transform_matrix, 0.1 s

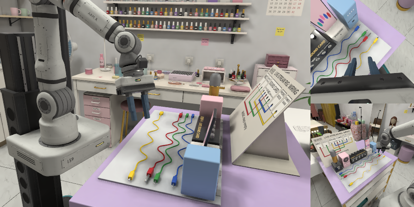R 468 6 144, 36 -18 -92, -45 -89 0, 33. Camera 857 -530 412, -50 80 -32, 84 54 3
matrix: 0.820 -0.448 0.355 0.468 -0.411 -0.894 -0.180 0.006 0.398 0.001 -0.917 0.144; gripper: 0.033

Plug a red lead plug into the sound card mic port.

matrix: 0.674 -0.678 0.295 0.504 -0.620 -0.735 -0.275 -0.032 0.403 0.003 -0.915 0.116; gripper: 0.023
